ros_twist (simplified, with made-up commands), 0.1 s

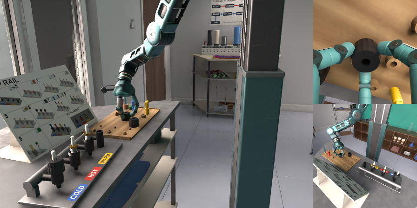R 410 -210 37, 0 0 -100, -22 -98 0, 38, tips 0 -26 153, 24 14 153, -25 14 152. Base. Camera 43 930 439, 18 -94 -29, -98 -18 -3

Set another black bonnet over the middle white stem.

twist: {linear: {x: -0.001, y: 0.002, z: 0.023}, angular: {x: 0.00, y: 0.00, z: 0.00}}
gripper: {position: 0.020}
thumb: {thumb_x: 0.000, thumb_y: 0.054, thumb_z: -0.041}
index: {index_x: -0.073, index_y: -0.041, index_z: -0.052}
middle: {middle_x: 0.073, middle_y: -0.032, middle_z: -0.052}
cmd_vel: {linear: {x: 0.000, y: 0.000}, angular: {z: 0.00}}
